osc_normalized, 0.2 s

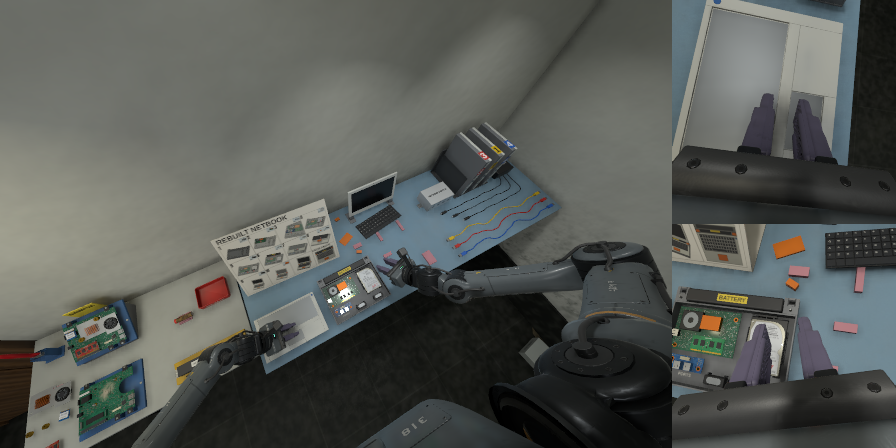R 363 -307 137, 64 21 -74, 31 -95 0, 31. L 322 100 33, 0 -63 -78, -100 1 0, 24. Base. Camera 217 -29 967, 41 -21 -89, -45 -89 0

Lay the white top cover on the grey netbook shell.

[0.000, 0.000, 0.000, 0.000, 0.000, 0.000, 0.34, 0.000, 0.000, 0.000, 0.000, 0.000, 0.000, 0.99, 0.000, 0.000, 0.000]
